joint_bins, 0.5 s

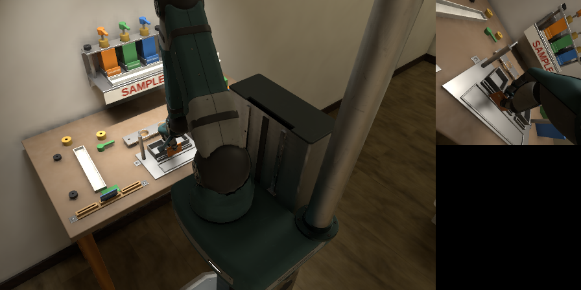R joints 106 40 136 -35 -21, -58 -413 912, -22 -1 -97, 0 -100 0, 0, tips 15 40 124, 20 54 125, 4 53 125. Torso joints 750. Base. Camera 361 365 1720, -46 -58 -67, -79 61 2

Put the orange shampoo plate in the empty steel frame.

115 137 120 118 131 0 128 128 128 128 128 128 128 128 128 128 128 128 128
